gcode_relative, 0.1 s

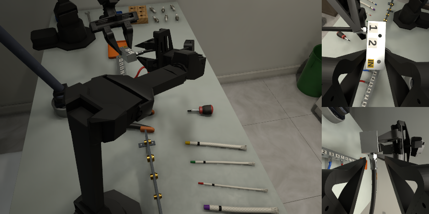R 275 -74 244, -54 81 -23, 1 28 96, 35. L 234 -38 234, 11 -70 -71, -98 -18 1, 30. Camera 151 -651 672, 20 62 -76, 95 -32 0

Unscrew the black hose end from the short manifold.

T1 G91 G1 X0.4 Y0.0 Z-1.9 A-8.3 B-1.6 C0.1 S34.5
T2 G91 G1 X0.0 Y0.0 Z0.0 A0.0 B0.0 C0.0 S25.5
